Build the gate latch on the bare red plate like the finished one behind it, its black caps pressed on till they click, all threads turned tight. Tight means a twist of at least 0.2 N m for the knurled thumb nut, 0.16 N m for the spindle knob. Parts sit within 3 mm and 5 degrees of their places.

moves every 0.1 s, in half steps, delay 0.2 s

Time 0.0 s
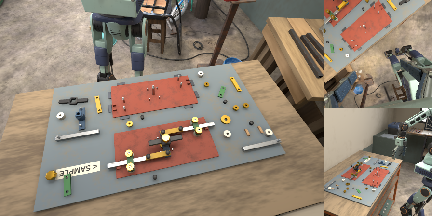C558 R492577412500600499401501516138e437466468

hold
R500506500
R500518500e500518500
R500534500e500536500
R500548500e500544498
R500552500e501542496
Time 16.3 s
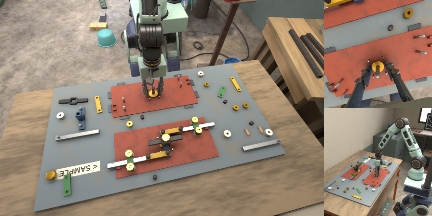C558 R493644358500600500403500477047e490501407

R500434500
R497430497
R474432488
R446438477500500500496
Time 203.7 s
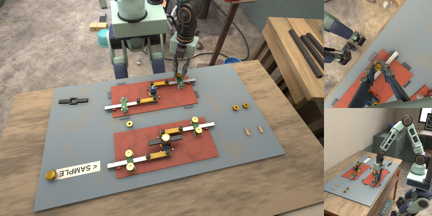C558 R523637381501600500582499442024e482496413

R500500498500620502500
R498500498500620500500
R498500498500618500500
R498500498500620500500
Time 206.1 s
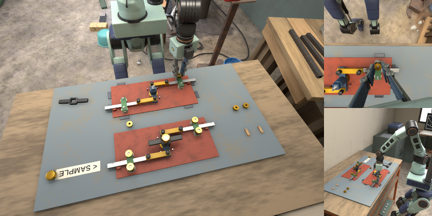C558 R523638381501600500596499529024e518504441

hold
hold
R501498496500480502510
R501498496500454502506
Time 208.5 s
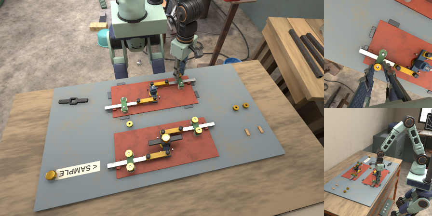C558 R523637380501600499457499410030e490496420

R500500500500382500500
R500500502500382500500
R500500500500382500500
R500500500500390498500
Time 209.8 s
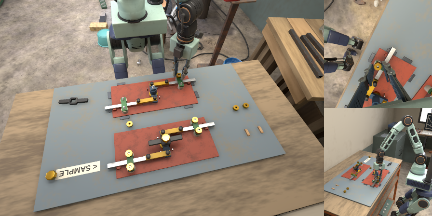C558 R523637380500600499582499443030e483497414

R500500500500592500500
R500500500500612500500
R500500500500618500500
R500500498500620500500
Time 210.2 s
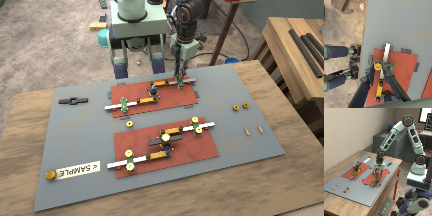C558 R523637381501600500542499409024e486496417

R500500498500620500500
R500500498500620500500
R500500498500618500500
R500500498500618500500
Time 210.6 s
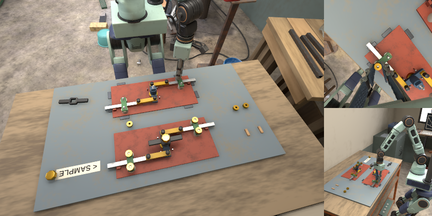C558 R523637381501600499456500410024e491496421

R500500498500620500500
R501500496500618500500
R501500496500618500500
R499500496500618500500e532506523
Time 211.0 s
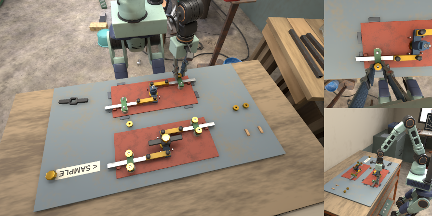C558 R523638381501600499403501478024e496496425

R498500498500620500500
R498500498500620502500
R498500498500620502500
R498500498500620502500
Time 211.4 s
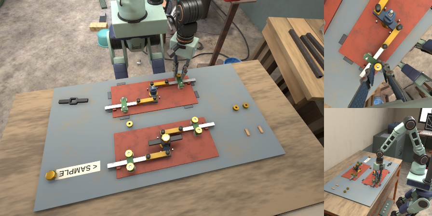C558 R523638381501600500421501561024e502497430

R498500498500620502500
R498500498500620502500
R498500498500618500500
R498500498500592500500
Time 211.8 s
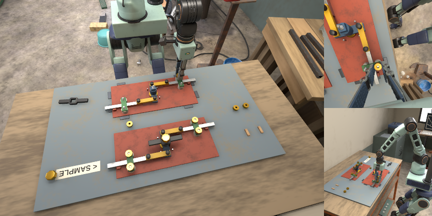C558 R523638381501600499498501600024e509499434

R498500498500546500500
hold
hold
R500500498500516502500
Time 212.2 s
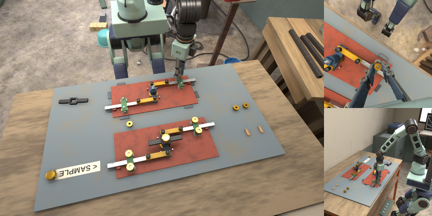C558 R523638381501600499549500587024e512500437

R500500498500536500500
R498500498500560500500
R498500500500580500500
R500500500500592502500
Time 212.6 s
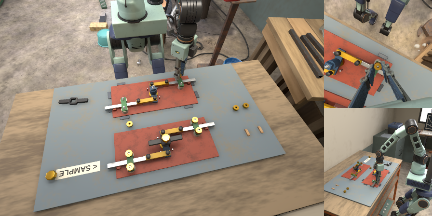C558 R523638381501600499564500577024e514501438

R500500500500586500500
R500500500500556500500
hold
hold
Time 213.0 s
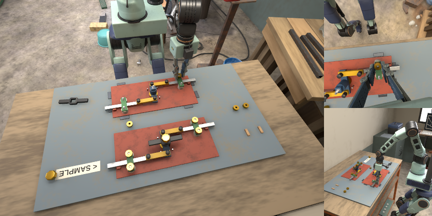C558 R523638380501600499597499524024e519504442

hold
R500500500500502500510
R500500500500502500506
hold
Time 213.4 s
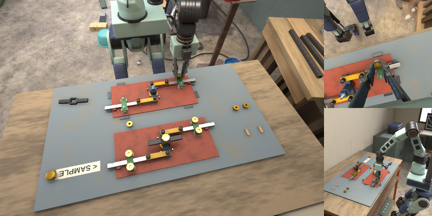C558 R523638380501600499597499523024e519504442

hold
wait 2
R502476500500498500500e506500522
R507454497500488500503e503496535
R529448488500456500500
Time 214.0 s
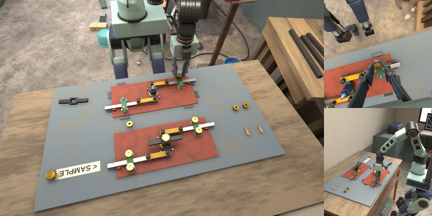C558 R523636380501600499597499523030e520504444

R552458474500422500500
R564470468500406502500
R566480467500400502503
R566488467500398500500
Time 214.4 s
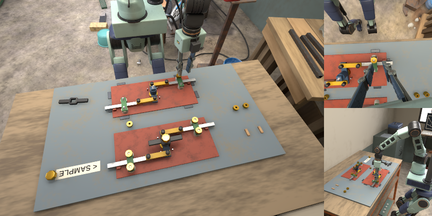C558 R532626376501600499575500566033e518503445

R566490467500398498500
R566492469500398498500
R564496468500400498503
R566500469498400498500
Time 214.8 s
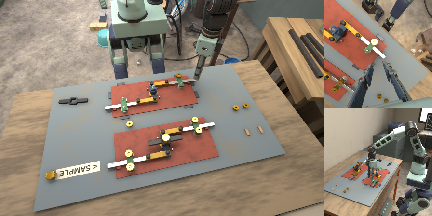C558 R545624370500600500517500598036e519505437

R566500469498400498500e514526464
R566500467498398500500
R566502467500398500503
R566504469500400498500
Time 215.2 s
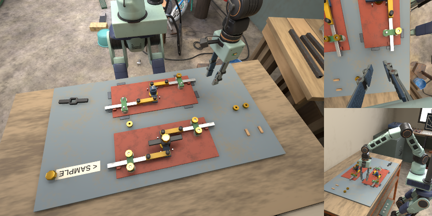C558 R559624363500600500445501583039e522511428

R566506469500398498500
R566508469500398498500
R566510469498400498500
R566512467498400498500
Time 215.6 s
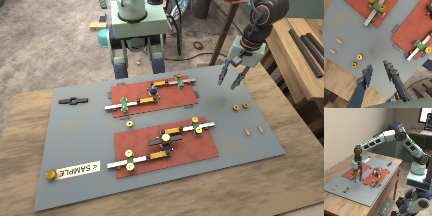C558 R574625356500600500403500522042e525519418

R566514469500398498500
R566520469500398498500
R563526470498404498500
R548530477498428498500
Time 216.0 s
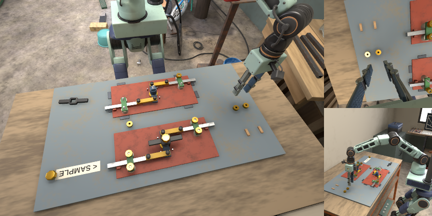C558 R588627349500600500414500449042e529534407

R528530485498458500500
R514518493498482500500
R507508497498494498500
hold
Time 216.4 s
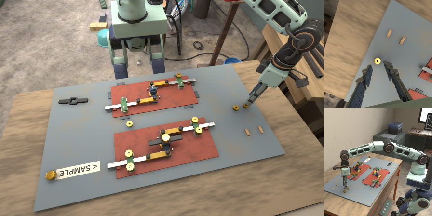C558 R596633345500600499446499416042e532547402

hold
hold
hold
hold
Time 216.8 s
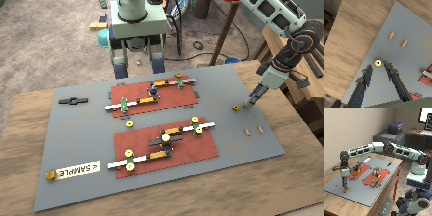C558 R597634345501600499446500416042e532546402

R498524500502500500500
R498546500
R498550500
R500534502
R500518500
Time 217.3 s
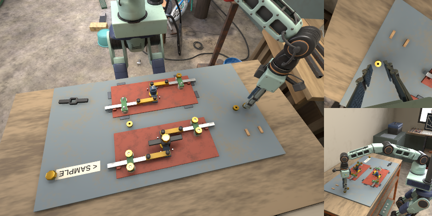C558 R597640345501600500447500415042e532550401

hold
hold
R500500500500500502470
hold
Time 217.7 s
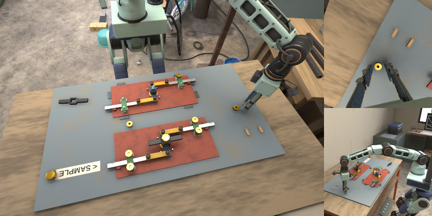C558 R597644345501600500447500416042e533551401

R500502500500500500500
hold
hold
hold
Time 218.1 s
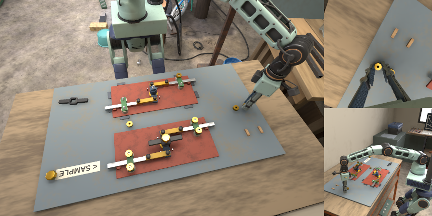C558 R597644345500600500446500416024e533551401

hold
hold
R493480503500494500500
R484458507500480500500
R460448514500452500500e476418516
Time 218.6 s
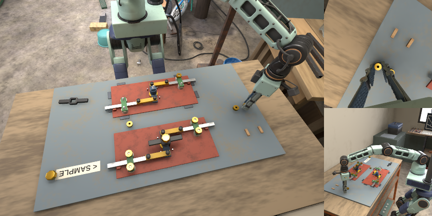C558 R596643345500600500447500415023e532549401

R436454521500424500500e459398518
R423462527500408500500
R421472528502404500500
R421480528502402502500
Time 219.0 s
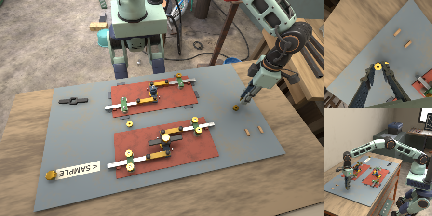C558 R587633348501600499486499401023e524529405

R421482528502402502500
R423486529502402502500
R421488528502400500500
R421490528502402500500
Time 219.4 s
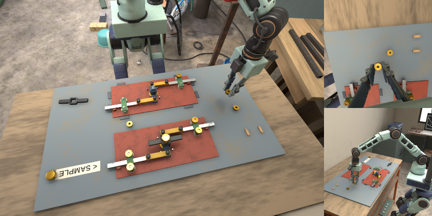C558 R569629354501600499556499417023e509515405

R421492526500402500500
R423494527500404500500
R421496528502402502500
R421500528502402502500e443472511
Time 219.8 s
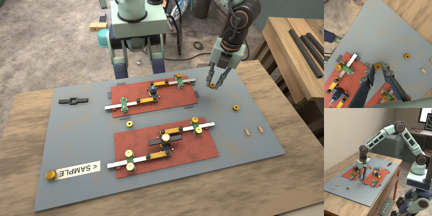C558 R552627360501600499597499476023e494505406

R421504526502402500500e445474511
R423508527500404500500e442480506
R427516526500410500500e431492490
R447524520502434500500e442506476
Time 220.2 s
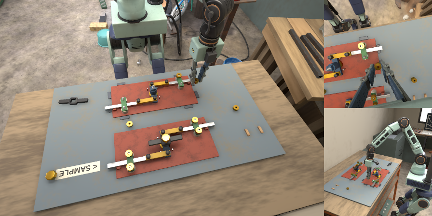C558 R535627366501600499588500547023e481499408

R469526510502460500500e461514471
R491516504e480512479
R498506502500496502500e488508487
Re493504492
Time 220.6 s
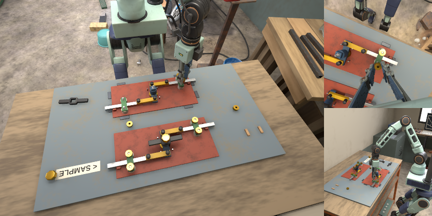C558 R525632370501600500561500580023e472501403

R500500500500500500500
R500500500
hold
hold
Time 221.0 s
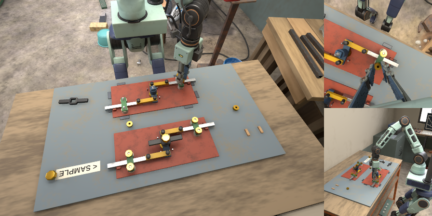C558 R525633370500600499560500580023e471502402

R500504500e494506491
R500508500e491510486
R500512500e493510486
R500512502e495510487
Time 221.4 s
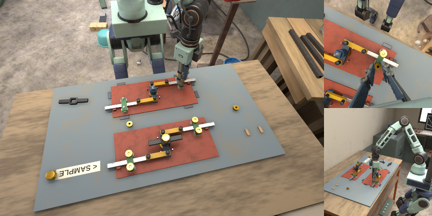C558 R525633369500600499560500580023e470503401

R500512500e495510487
R500510500e495510487
R500506500
hold
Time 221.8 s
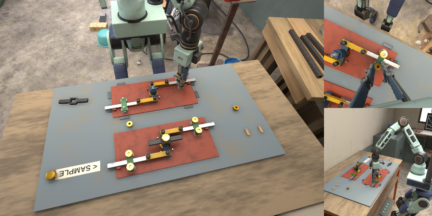C558 R525636370500600499560500580023e469505398

hold
R500506500500536500500
R500506500500574500500
R502506500500600500500
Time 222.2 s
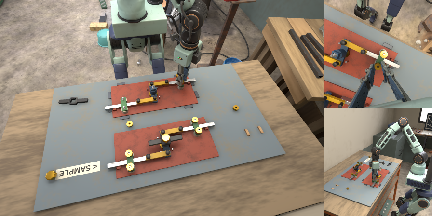C558 R525636370501600499568500573023e469504398

R502506500500614500500
R502506500500622500500
R502506500500622500500
R502506500500622500500
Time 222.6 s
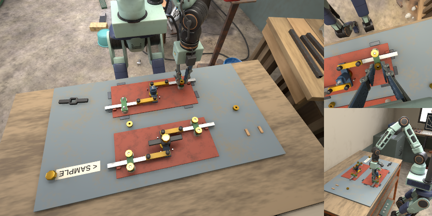C558 R525636370501600499600499502023e475501403

R502506500500622500500
R502506498500622500500
R502506498500620500500
R500506498500624500500
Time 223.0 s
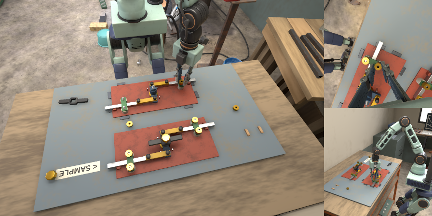C558 R526636370501600499564499424023e482499408

R500506498500622500500
R500506498500622500500
R500506498500622500500
R500506498502622500500
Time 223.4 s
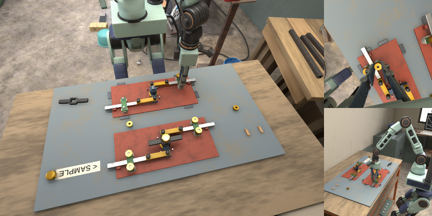C558 R526636370501600499480499402023e488499413

R500506498500622500500
R500504498500622500500
R500504498500622500500
R500504498500624500500
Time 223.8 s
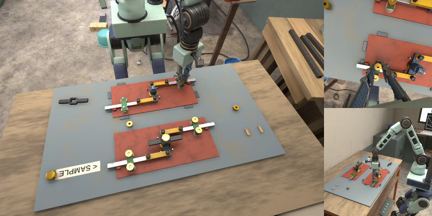C558 R525636369501600499411500455023e494498416

R500504498500624500500
R500504498500622500500
R500504498500620500500e538508524
R500504498500620502500
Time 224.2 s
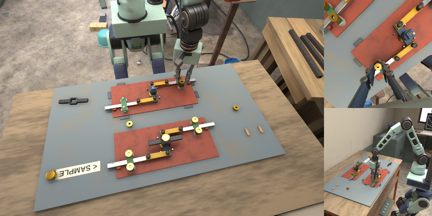C558 R525636369501600500409501542023e500499421

R500504500500622502500
R500504500498622500500
R500504500498624500500
R500504498500622502500
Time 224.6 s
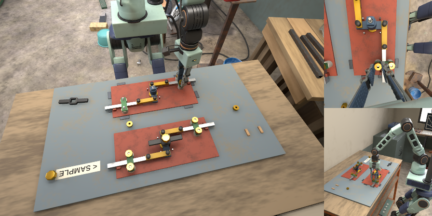C558 R525636370501600500477501597023e507501426

R500504498500622500500
R502504498500622500500
R502504498500622500500
R502502498500622502500
